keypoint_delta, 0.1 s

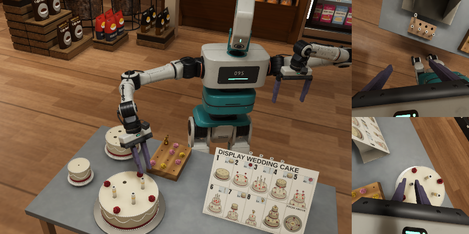R -91 963 964, 27 90 -33, -77 -1 -64, 30. L 565 813 1297, 0 100 0, -99 0 -11, 128. Base. Camera 1979, 2 59 81, 100 -4 0

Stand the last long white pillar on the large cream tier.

R534478526500500502502500500 L500500500 B500500500
